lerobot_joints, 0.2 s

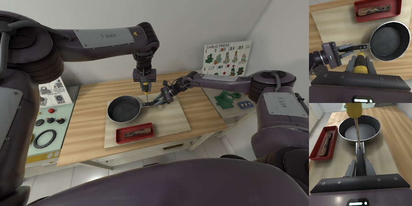R joints 82 46 -110 82 -29 37 -132, 543 -104 71, 0 77 -64, 100 0 0, 28. L joints 113 -6 -117 65 -73 33 148, 543 -49 210, 1 -1 -100, 22 98 -1, 29. Torso joints 731. Base. Camera 129 -16 633, 58 -11 -80, -19 -98 0
{"right_j1.pos": 82.2, "right_j2.pos": 45.9, "right_j3.pos": -109.9, "right_j4.pos": 81.6, "right_j5.pos": -29.4, "right_j6.pos": 36.9, "right_j7.pos": -132.5, "right_grip.pos": 25, "left_j1.pos": 113.3, "left_j2.pos": -5.9, "left_j3.pos": -116.6, "left_j4.pos": 64.6, "left_j5.pos": -72.9, "left_j6.pos": 32.7, "left_j7.pos": 147.7, "left_grip.pos": 26, "t1.pos": 730.5, "forward.pos": 0.0, "left.pos": 0.0, "turn_left.pos": 0.0}

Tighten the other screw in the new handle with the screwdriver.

{"right_j1.pos": 82.2, "right_j2.pos": 45.8, "right_j3.pos": -109.9, "right_j4.pos": 81.4, "right_j5.pos": -29.4, "right_j6.pos": 36.9, "right_j7.pos": -132.4, "right_grip.pos": 0, "left_j1.pos": 115.2, "left_j2.pos": -6.6, "left_j3.pos": -120.4, "left_j4.pos": 66.0, "left_j5.pos": -68.6, "left_j6.pos": 35.9, "left_j7.pos": 126.2, "left_grip.pos": 0, "t1.pos": 730.2, "forward.pos": 0.0, "left.pos": 0.1, "turn_left.pos": 0.0}
